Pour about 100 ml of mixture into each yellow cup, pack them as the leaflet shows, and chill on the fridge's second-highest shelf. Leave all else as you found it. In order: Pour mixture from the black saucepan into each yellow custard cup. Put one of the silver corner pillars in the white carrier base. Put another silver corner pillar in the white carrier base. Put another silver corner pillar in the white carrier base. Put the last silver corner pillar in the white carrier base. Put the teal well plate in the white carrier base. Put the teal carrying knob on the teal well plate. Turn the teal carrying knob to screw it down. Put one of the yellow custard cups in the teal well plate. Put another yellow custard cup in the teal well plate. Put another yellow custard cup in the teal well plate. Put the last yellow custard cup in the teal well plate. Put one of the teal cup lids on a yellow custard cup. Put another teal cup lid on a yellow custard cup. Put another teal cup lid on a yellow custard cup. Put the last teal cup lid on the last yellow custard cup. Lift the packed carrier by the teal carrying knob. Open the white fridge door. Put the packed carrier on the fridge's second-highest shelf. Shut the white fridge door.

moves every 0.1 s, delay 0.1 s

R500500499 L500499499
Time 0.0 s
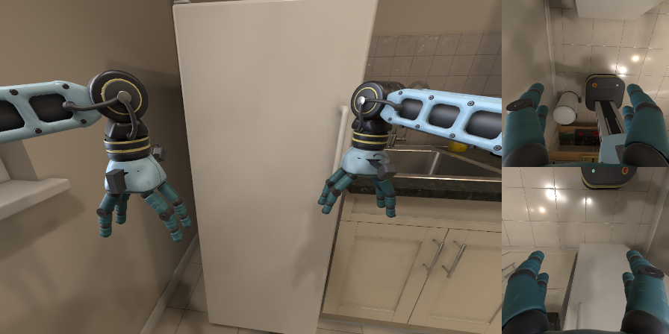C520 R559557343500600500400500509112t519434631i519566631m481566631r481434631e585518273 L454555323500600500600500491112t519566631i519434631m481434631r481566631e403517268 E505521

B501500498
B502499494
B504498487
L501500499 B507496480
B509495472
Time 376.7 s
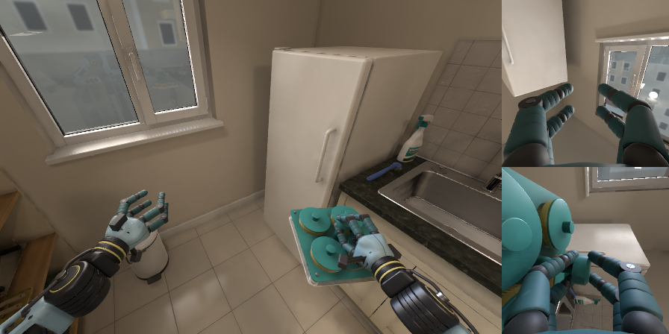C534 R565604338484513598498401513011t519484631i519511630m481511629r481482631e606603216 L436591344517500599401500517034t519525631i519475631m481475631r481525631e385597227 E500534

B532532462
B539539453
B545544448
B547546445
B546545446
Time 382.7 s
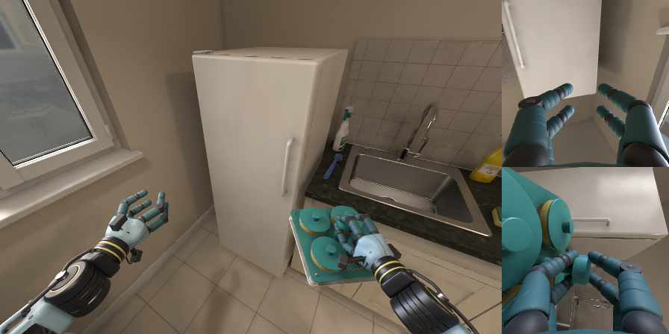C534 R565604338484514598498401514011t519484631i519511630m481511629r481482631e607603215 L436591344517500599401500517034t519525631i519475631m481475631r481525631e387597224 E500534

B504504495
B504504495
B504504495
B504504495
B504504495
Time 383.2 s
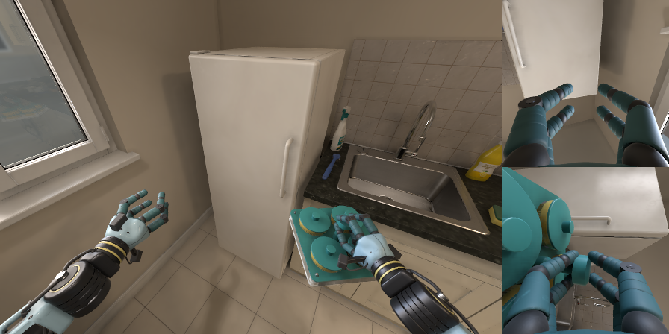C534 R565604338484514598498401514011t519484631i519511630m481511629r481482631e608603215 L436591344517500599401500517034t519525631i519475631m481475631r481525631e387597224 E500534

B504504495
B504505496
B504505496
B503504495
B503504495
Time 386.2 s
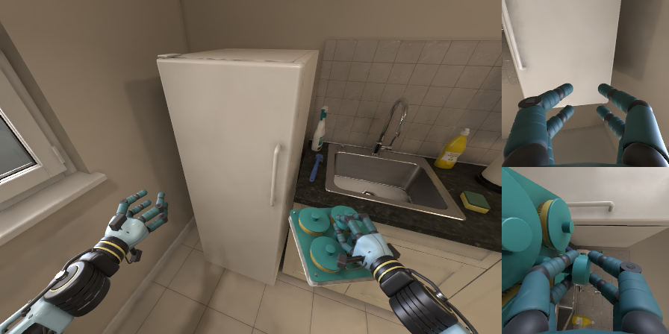C534 R565604338484514598497401514011t519484631i519511630m481511629r481481631e608603216 L436591344517500599401500517034t519525631i519475631m481475631r481525631e387597224 E500534

B541540451
B534534459
B525525470
B514515483
hold
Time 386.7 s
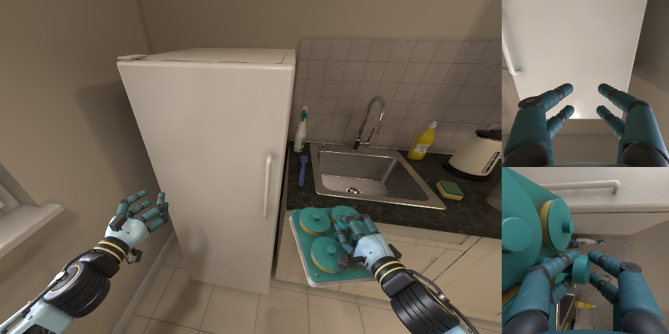C534 R566604337484514598497401514011t519484631i519511630m481511629r481481631e609603213 L437591343517501599401500517034t519525631i519475631m481475631r481525631e388596223 E500534

hold
hold
hold
hold
hold
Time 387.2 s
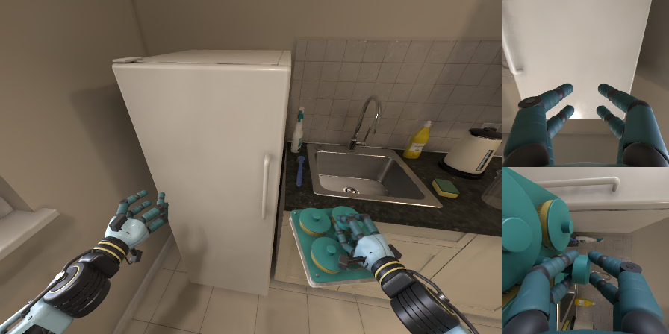C534 R565604338484514598498401514011t519484631i519511630m481511629r481482631e607603216 L436591344517500599401500517034t519525631i519475631m481475631r481525631e386597224 E500534

hold
hold
hold
hold
hold
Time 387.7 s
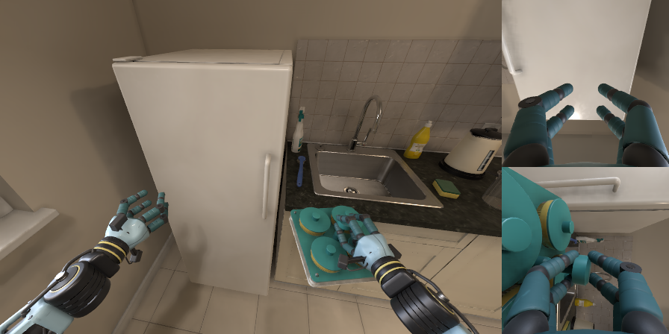C534 R565604338484514598498401514011t519484631i519511630m481511629r481482631e608603215 L436591344517500599401500517034t519525631i519475631m481475631r481525631e387597224 E500534

hold
hold
hold
hold
hold
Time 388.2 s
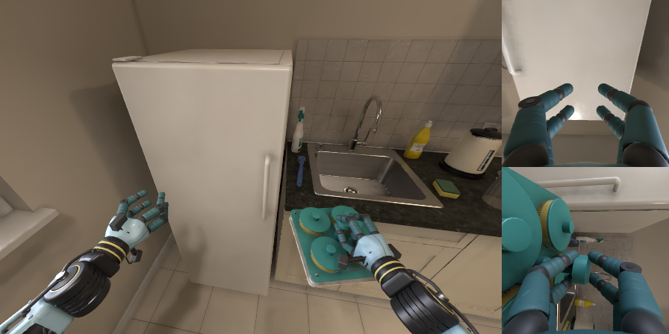C534 R565604338484514598498401514011t519484631i519511630m481511629r481482631e608603215 L436591344517500599401500517034t519525631i519475631m481475631r481525631e387597224 E500534

hold
hold
Le492490505
Le484478510
Le478466515
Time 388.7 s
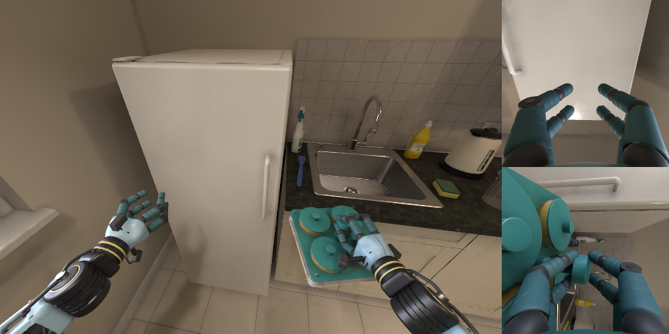C534 R565604338484514598498401514011t519484631i519511630m481511629r481481631e608603215 L436591344517500599401500517034t519525631i519475631m481475631r481525631e387596224 E500534

Le477460519
Lt500502500i500498500m500498500r500502500e479456521
R500496498 L500500499t500506500i500494500m500494500r500506500e486468519
R502495498500501499500 L504501500e495487514
R505496499499502499500 L513505502500501500500e505512512
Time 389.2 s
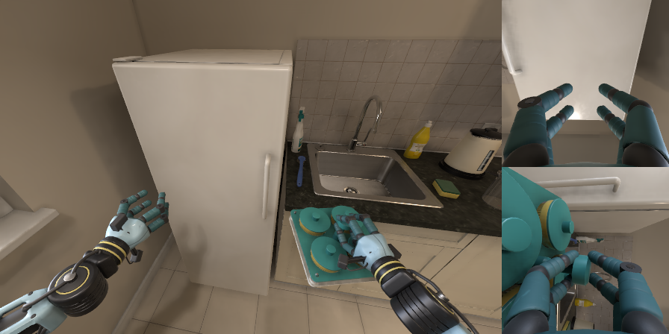C534 R565604338484514598498401514011t519484631i519511630m481511629r481482631e608603215 L437591344517500599401500517037t519527631i519474631m481474631r481527631e378581231 E500534

R506495500498503498500 L524509505500503500500
R507495500498503498500 L536513510500504500500
R507495500498504498500 L546518514500506500500
R507495500498503498500 L555521517500507500500
R506496500498503498500 L560522518500507500500
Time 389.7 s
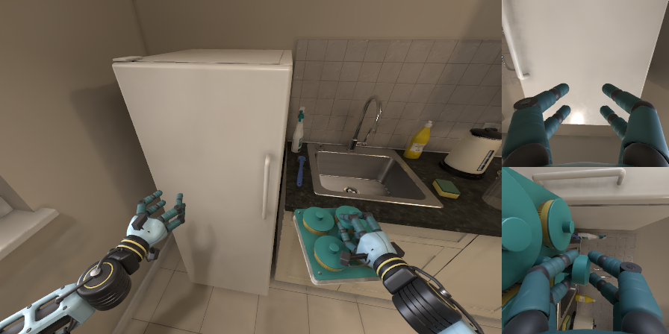C534 R569604339489518598496402517011t519484631i519511630m481511629r481481631e610602217 L450597349521500598402500521045t519531631i519469631m481470631r481531631e387597240 E500534

L562522518500507500500
L562523518500507500500
R500495498 L562523518500508500500
L561523518500507500500
L561523518500507500500
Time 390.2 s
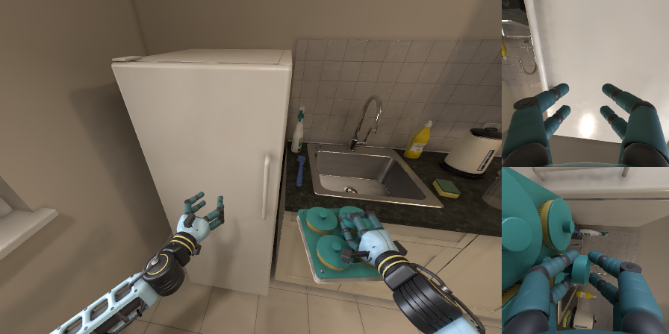C534 R570604339491520598495402519011t519484631i519511630m481511629r481481631e610601217 L476607358530500595405500530045t519531631i519469631m481469631r481531631e407612252 E500534

R498496497 L561523518500507500500e550514527
L559522519500507500500
L556521521499507500500
L549517524499505500500
L539512528499504500500
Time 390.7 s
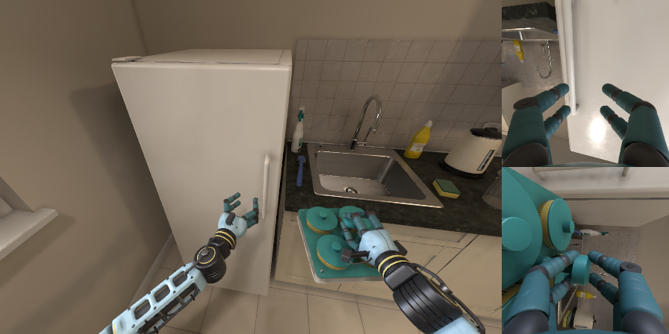C534 R570604339491519598495402519011t519484631i519511630m481511629r481481631e610602217 L502616367539499592408500539045t519531631i519469631m481469631r481531631e428617262 E500534

L528506530
L519502531
L514501529e530487523
L512500527e528485522
L509499523e525485519
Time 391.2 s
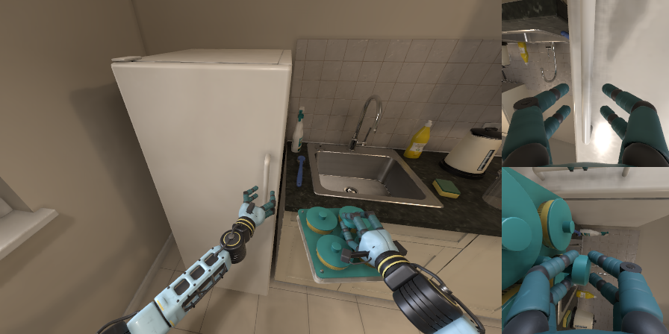C534 R570604339491519598495402519011t519484631i519511630m481511629r481481631e610602217 L513619381541499591409500541045t519531631i519469631m481469631r481531631e443613271 E500534

L507499518e521486515
L504500511
L501500504
hold
Lt500499500i500501500m500501500r500499500
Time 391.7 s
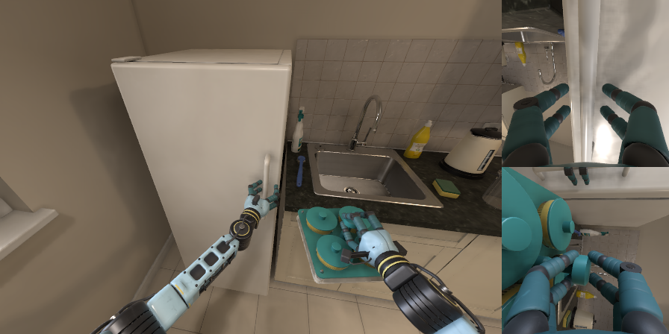C534 R570604339491519598495402519011t519484631i519511630m481511629r481481631e610602217 L516619387541500591409500541045t519531631i519469631m481469631r481531631e448610275 E500534

Lt500496500i500505500m500505500r500495500
L498498498
Lt500495500i500505500m500505500r500495500
Lt500496500i500505500m500505500r500495500
Lt500496500i500505500m500505500r500495500
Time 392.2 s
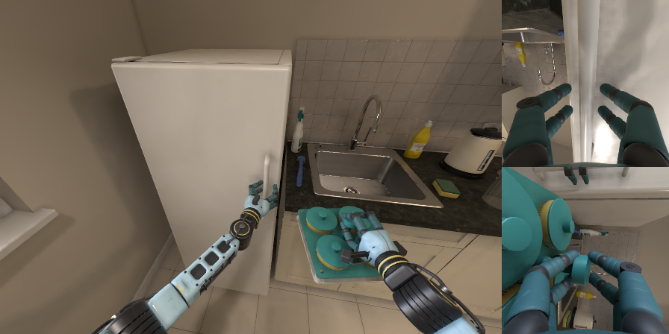C534 R570604339491519598495402519011t519484631i519511630m481511629r481481631e610602217 L516619388541500591409500541036t519526631i519474631m481474631r481526631e449609275 E500534

Lt500496500i500505500m500505500r500495500
Lt500496500i500505500m500505500r500496500
Lt500496500i500505500m500505500r500496500
Lt500496500i500505500m500505500r500496500
Lt500496500i500505500m500505500r500496500
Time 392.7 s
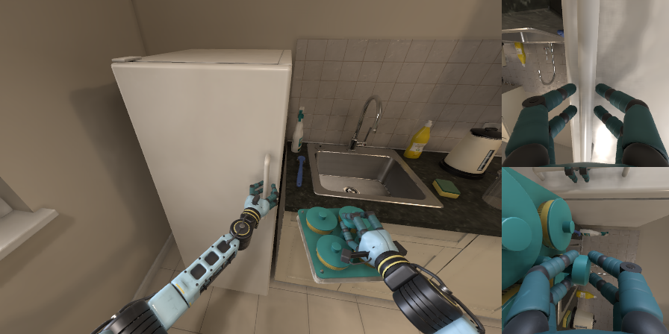C534 R570604339491519598495402519011t519484631i519511630m481511629r481481631e610602217 L516619388541500591409500541023t519520631i519481631m481481631r481520631e449609275 E500534

Lt500496500i500505500m500505500r500496500
Lt500496500i500505500m500505500r500496500
Lt500496500i500505500m500505500r500496500
Lt500496500i500505500m500505500r500496500
Lt500496500i500505500m500505500r500496500
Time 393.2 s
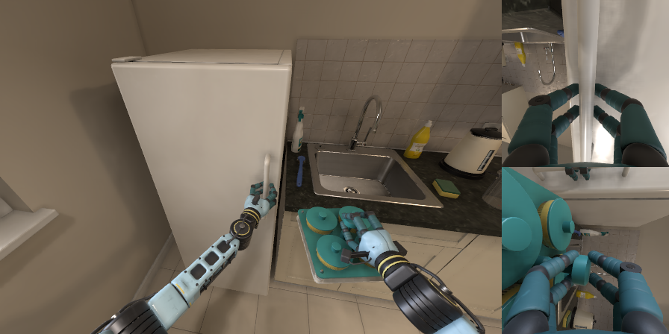C534 R570604339491519598495402519011t519484631i519511630m481511629r481481631e610602217 L516619388541500591409500541012t519515631i519487631m481487631r481515631e449609275 E500534

Lt500496500i500505500m500505500r500496500
Lt500496500i500505500m500505500r500501500
Lt500496500i500505500m500505500
Lt500496500
Lt500496500m500502500
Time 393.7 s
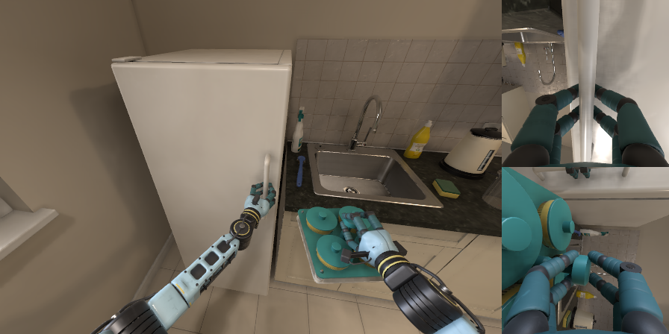C534 R570604339491519598495402519011t519484631i519511630m481511629r481481631e610602217 L516619388541500591409500541000t519509631i519494631m481495631r481513631e449609275 E500534

Lt500499500i500502499r500499500
Lt500497499i500507497m500505498r500494499
Lt500487493i500522487m500521488r500478490
Lt500477486i500535475m500533476r500467479
Lt500474483i500538469m500536470r500464474
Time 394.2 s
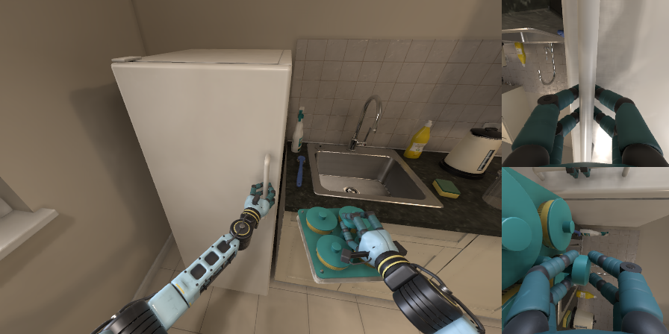C534 R570604339491519598495402519011t519484631i519511630m481511629r481481631e610602217 L516619388541500591409500541000t519507631i519496631m481498630r481509630e449609275 E500534

hold
Lr500466475
Lr500467475
hold
R498495497
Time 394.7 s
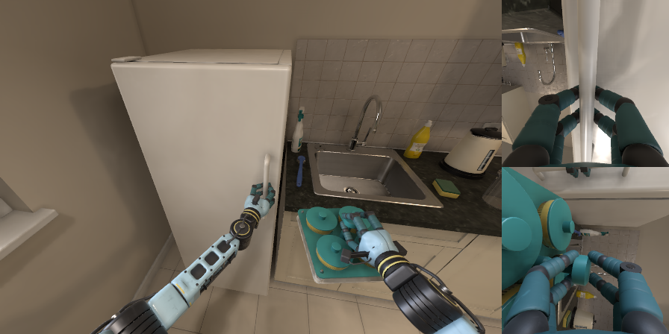C534 R570604339491519598495402519011t519484631i519511630m481511629r481481631e610602217 L516619388541500591409500541000t519506630i519497631m481498630r481508629e449609275 E500534

R497495497
hold
R497495497
hold
hold
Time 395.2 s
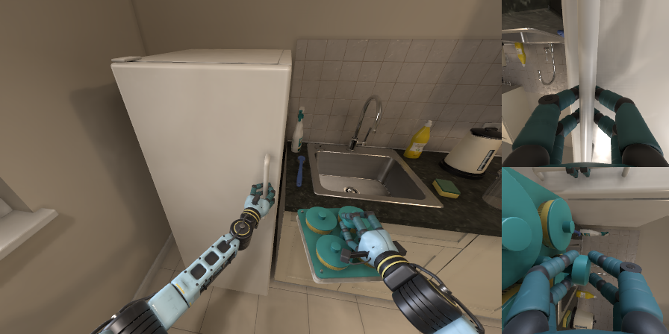C534 R569604339491519598495402519011t519484631i519511630m481511629r481481631e609602217 L516619388541500591409500541000t519506630i519497631m481498630r481508629e449609275 E500534

L497497494
L496497490
L494498486
L493498483
L491498477
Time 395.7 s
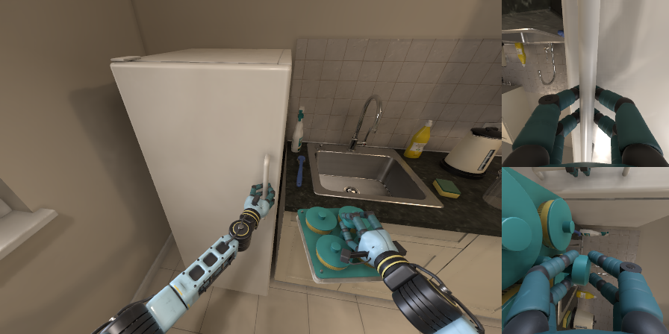C534 R569604339491520598495402519011t519484631i519511630m481511629r481481631e609602216 L516619386541500591409500541000t519506630i519497630m481498630r481507629e447610273 E500534

L488497471501501499500
L485498463
L482498459501502500500t499476485
L479498456500502500500
L477498455
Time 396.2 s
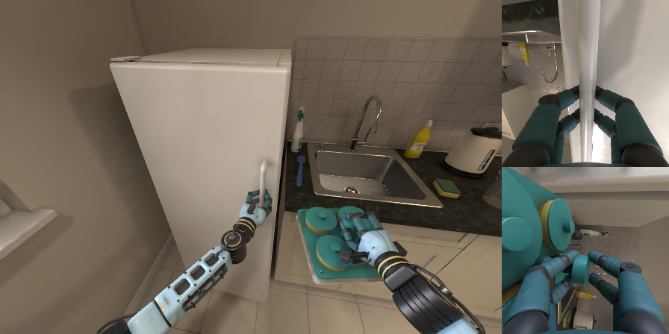C534 R569604338491519598495402519011t519484631i519511630m481511629r481481631e609602217 L512619376542500591409500542000t519506630i519497631m481498630r481507629e438615267 E500534

L473499451500502499500t500475484
L468499447501502499500
L463499444501503499500
L460498443
L458498445501503500500e454492455
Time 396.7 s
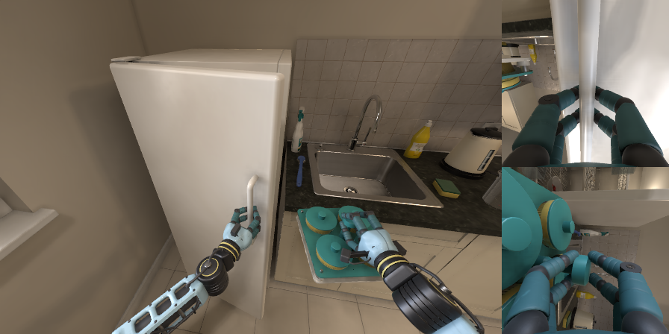C534 R569604339491519598495402519011t519484631i519511630m481511629r481481631e609602217 L501619356544501590410500544000t519506630i519497631m481498630r481507629e420618253 E500534

L456498448e456487453
L454498451501503499500
L452498453
L450499455501502499500
L448499457501502500500e469468447
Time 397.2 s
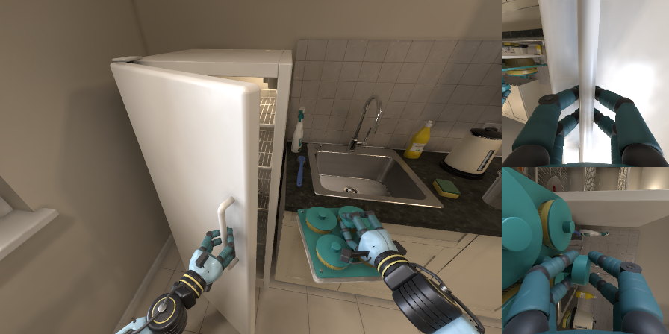C534 R570604339491519598495402519011t519484631i519511630m481511629r481481631e610602218 L481619333548501588412500548000t519506630i519497631m481498630r481508629e399610228 E500534

R496495497500501499500 L445500459501502500500e459452464
R492494497 L444500462501502500500
R487494497 L443500465501502499500
R482493497500502500500 L442499467501503499500
R478492496 L444499470501503499500
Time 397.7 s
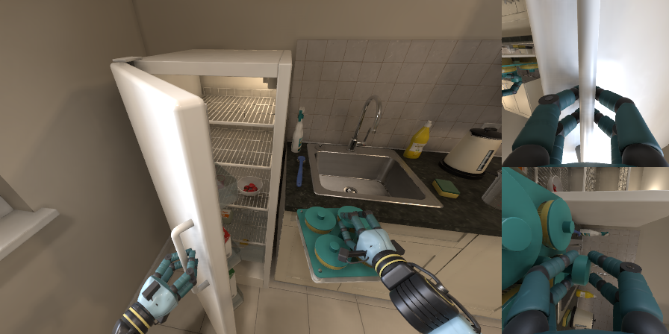C534 R568604339492520598494402519011t519484631i519511630m481511629r481481631e609603219 L460620318550501587413500550000t519506630i519497631m481498630r481508629e383589220 E500534

R475491495500502500500 L448498473501503499500e481405578
R471491494500502500500 L447498477e500420577
R467491494501503500500 L442497479502502499500e510440559
R464490493501503500500 L437497480
R460488492501503500500 L434497481502502499500
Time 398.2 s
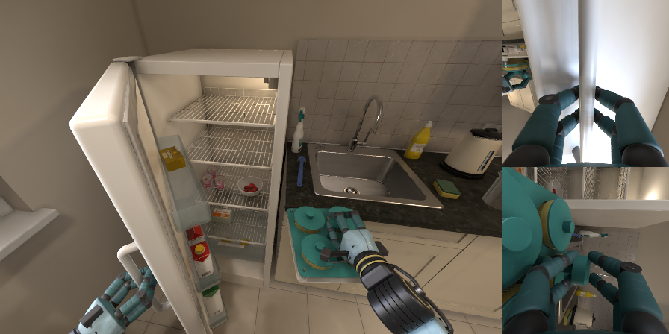C534 R557602338496520598495402520011t519484631i519511630m481511629r481481632e599613223 L435620306554501584416500554000t519506630i519497631m481498630r481508629e377548249 E500534

R456487493500503500500 L433498485
R454488493500504501500 L433498488501502499500
R454488494500504501500 L433499491
R455489494501504500500 L434499494501502500500e499503499
R456488493501503500500 L434499496e497509496
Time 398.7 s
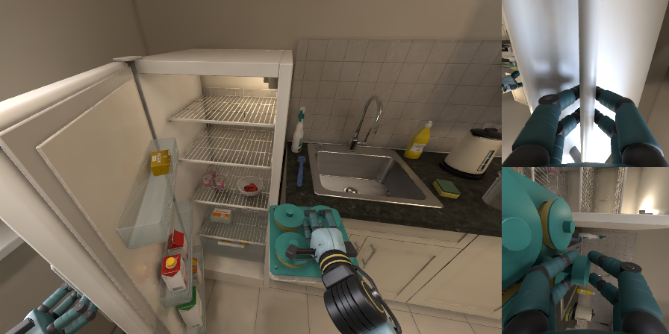C534 R539599336502520598497402520011t519484631i519511630m481511629r481481632e581622231 L408619301557500582418500557000t519506630i519497631m481498630r481508629e379543252 E500534

R457488493501503500500 L435499499501502500500e494513488
R459488493500503500500 L437499502e491518479
R461489493500503500500 L442499504500501499500e491521478
R464490493500503500500 L449499504500501499500
R468491494 L458499505500501500500
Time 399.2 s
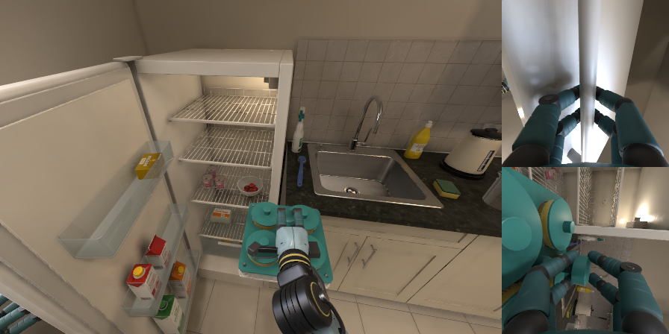C534 R521596334508520598497402520011t519484631i519511630m481511629r481481632e564625237 L381620302560500580420500560000t519506630i519497631m481498630r481508629e376550246 E500534

R473491495501502501500 L467499504
R478492495 L475499503
R484493495501501500500 L482499501
R489494496500501500500 L488499499
R494494496 L493498498
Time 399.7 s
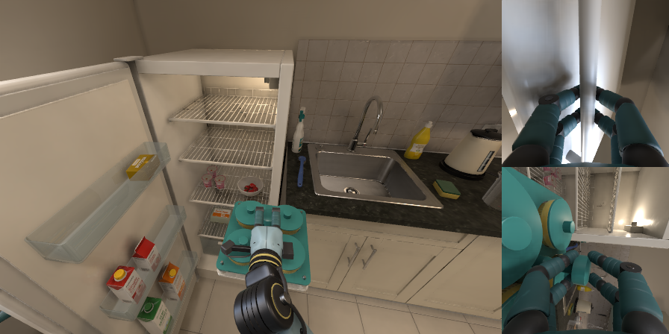C534 R511594333511520597498402520011t519484631i519511630m481511629r481481632e555625239 L369620305561500579421500561000t519506630i519497631m481498630r481507629e375557240 E500534

hold
hold
hold
R501496497501500500500
hold
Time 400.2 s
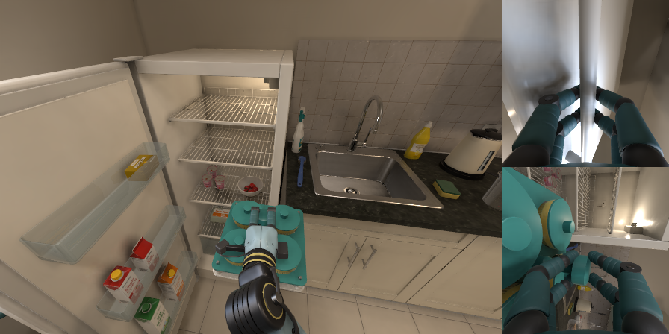C534 R510594333511520597498402520011t519484631i519511630m481511629r481481632e554625239 L368620305560500580420500560000t519506630i519497631m481498630r481507629e375558239 E500534

hold
hold
hold
hold
hold
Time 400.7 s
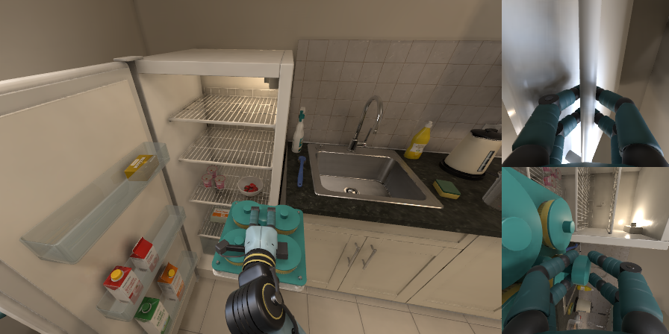C534 R510594333512520597498402520011t519484631i519511630m481511629r481481632e554625239 L368620305560500580420500560000t519506630i519497631m481498630r481507629e375558239 E500534

L501499496 B502500501
L502499494500501500500 B505499503
L503499494 B508499506
L504498493500502500500 B510498507
L504498493 B510498507
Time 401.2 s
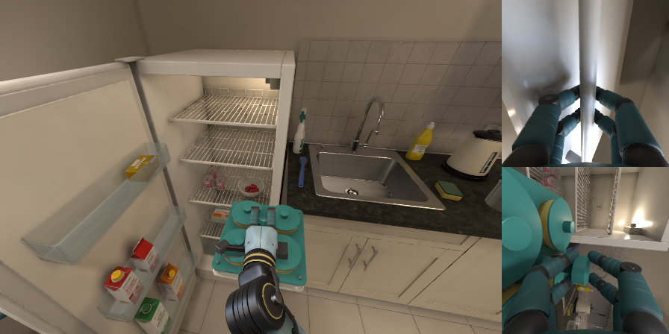C534 R510594333512520597498402520011t519484631i519511630m481511629r481481632e554625239 L368620305561500579421500561000t519506630i519497631m481498630r481507629e375558239 E500534

L503498493 B508499505
L502498494500501500500
L501498495
B501500500
L502498496 B502499501
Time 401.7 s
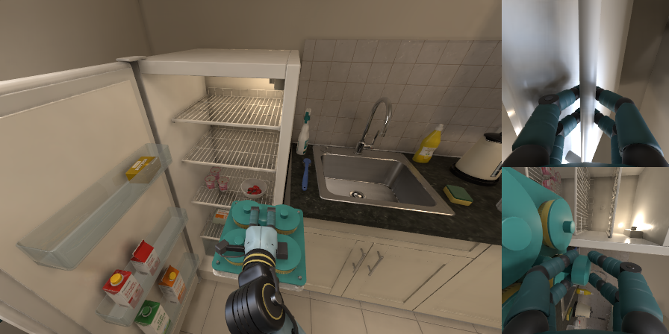C534 R510594333512520597498402520011t519484631i519511630m481511629r481481632e554625239 L369620303562500578422500562000t519506630i519497631m481498630r481507629e375557239 E500534

hold
L503498496 B502499502
L503498495 B504500503
L502498495500501500500 B505500503
L502499495 B505499503
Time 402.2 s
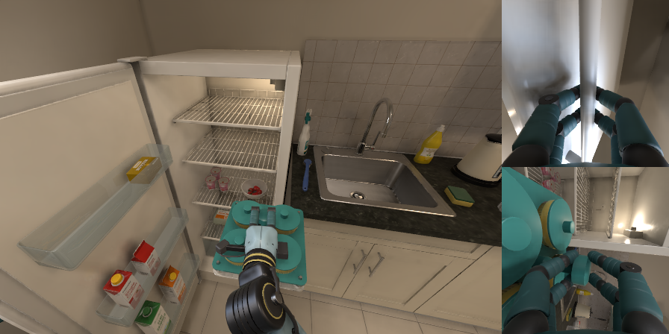C534 R510594333512520597498402520011t519484631i519511630m481511629r481481632e554625240 L369620303562500578422500562000t519506630i519497631m481498630r481507629e375557240 E500534

B505499503
L503498495500501500500 B506499504
L503498494 B506499504
L503498494500501500500 B507499505
L503498494500501500500 B508499505
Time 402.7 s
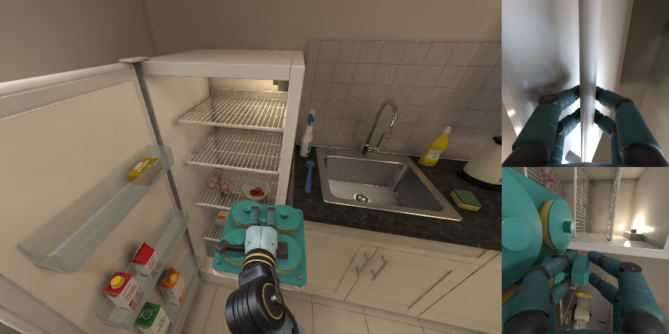C534 R510594333512520597498402520011t519484631i519511630m481511629r481481632e554625240 L370620302564500577423500564000t519506630i519497631m481498630r481507629e375557240 E500534

L503498494 B508499506
L503498494500502500500 B508499506
L504498493 B509499506
L504498492501502500500 B510498506
L504498493 B510498506
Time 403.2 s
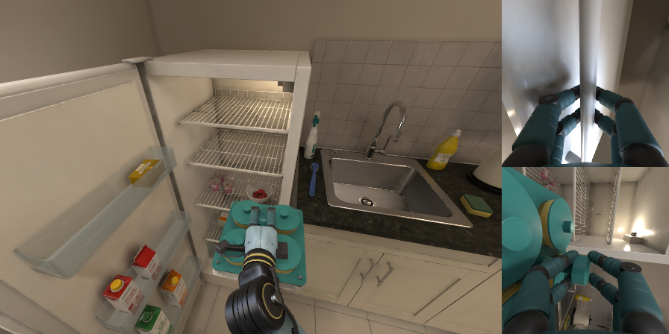C534 R510594333512520597498402520011t519484631i519511630m481511629r481481632e554625240 L371620300565500576424500565000t519506630i519497631m481498630r481507629e375556241 E500534

L504498493500502500500 B510498506
L505498493 B510499507
L504498493500502500500 B510499507
L504498493 B511498507
L504498492501502500500 B511498507
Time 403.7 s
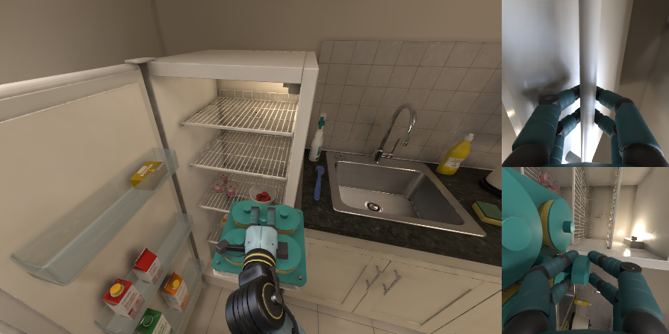C534 R510594333512520597498402520011t519484631i519511630m481511629r481481632e554625240 L372620298567500574426500567000t519506630i519497631m481498630r481507629e375556241 E500534

L505498493500502500500 B512498508
L505498493500502500500 B512499508
L504498492500502500500 B512498508
L504498493500502500500 B511498507
L504498492500502500500 B511498507
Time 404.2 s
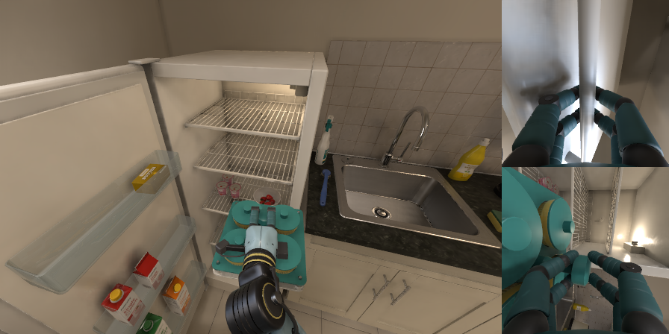C534 R510594333512520597498402520011t519484631i519511630m481511629r481481632e554625240 L374620296569500573427500569000t519506630i519497631m481498630r481507629e376555242 E500534

L504498492500502500500 B511499507
L504499492500502500500 B511499508
L504499493500502500500 B512498508
L504499492500502500500 B512498508
L504498493500502500500 B511498507
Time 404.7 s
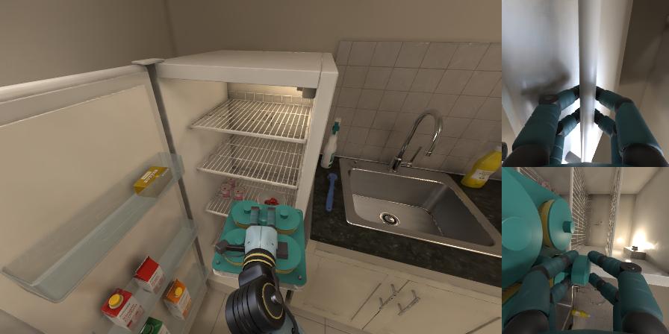C534 R510594333512520597498402520011t519484631i519511630m481511629r481481632e554625240 L375620294571500571429500571000t519506630i519497631m481498630r481507629e376555243 E500534

L504498493501502500500 B510499507
L504498492501502500500 B510498507
L503498492 B510498507
L503499493500502500500 B510498506
L504498494 B510499506
